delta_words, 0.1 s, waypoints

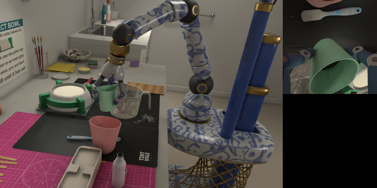R -92 406 839, -18 98 6, -86 -18 48, 65, tips 0 -40 146, 36 19 146, -35 19 146. Base. Camera 549, 4 41 91, 99 -10 0

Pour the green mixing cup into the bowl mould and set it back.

R left 53 up 7 away 16 tipnear 3 cw 19 tipright 4 close 15t500517495i476486492m519491495 B500500500
